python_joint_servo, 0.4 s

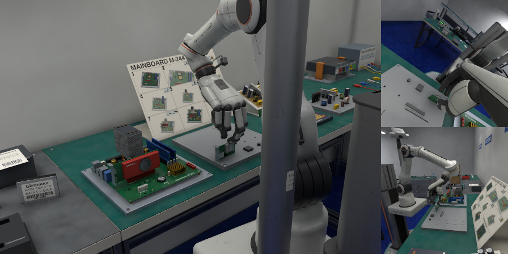R joints 6 16 100 -53 125 122, 452 -101 74, 0 0 -100, -99 -17 0, 20, tips 22 46 177, 34 87 178, 9 87 178, -14 57 94, -30 56 85. Torso joints 423. Base. Camera -427 494 534, 82 -43 -38, -48 -88 -4
arm.servo_j([0.112, 0.282, 1.738, -0.930, 2.174, 2.122])
arm.gripper.move(0.020)
arm.move_thumb(0.022, 0.046, 0.177)
arm.move_index(0.034, 0.087, 0.178)
arm.move_middle(0.009, 0.087, 0.178)
arm.move_ring(-0.014, 0.057, 0.094)
arm.move_little(-0.030, 0.056, 0.085)
torso.move(0.423)
base.move(0.000, 0.000, 0.000)

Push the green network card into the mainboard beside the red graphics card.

arm.servo_j([0.112, 0.293, 1.754, -0.903, 2.129, 2.154])
arm.move_thumb(0.022, 0.045, 0.177)
base.move(0.000, 0.000, 0.001)
